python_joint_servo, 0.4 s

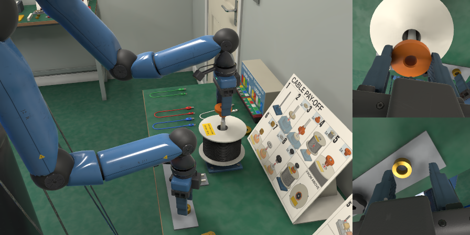R joints -13 0 92 0 -92 37, 426 -133 855, 0 0 -100, -40 -92 0, 50. L joints -13 31 79 0 -110 14, 594 96 1025, 0 0 -100, 1 -100 0, 53. Torso joints 802. Base. Camera 325 -858 1630, 10 83 -54, 99 -14 -4
right.servo_j([-0.234, -0.004, 1.612, 0.000, -1.604, 0.645])
right.gripper.move(0.050)
left.servo_j([-0.230, 0.536, 1.387, -0.003, -1.924, 0.236])
left.gripper.move(0.053)
torso.move(0.802)
base.move(0.000, 0.000, 0.000)

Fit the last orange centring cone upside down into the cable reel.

right.servo_j([-0.267, 0.012, 1.586, 0.001, -1.593, 0.679])
left.servo_j([-0.231, 0.529, 1.355, -0.003, -1.884, 0.237])
left.gripper.move(0.043)
